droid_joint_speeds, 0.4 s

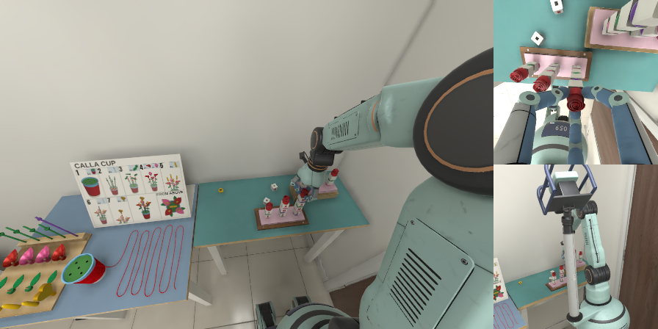R joints 10 10 118 2 44 104, 384 -71 989, -1 0 -100, -44 -90 0, 23, tips 0 -20 145, 16 9 145, -17 9 146. Torso joints 272. Base. Camera 53 199 1523, 69 -9 -72, -13 -99 0

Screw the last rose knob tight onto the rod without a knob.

[-0.01, 0.01, -0.01, -0.01, 0.01, 1.89, 0.94, 0.000, 0.000, 0.000, 0.000, 0.000, 0.000, 0.000, 0.000, 0.000, 0.000, 0.000, 0.000, 0.000]
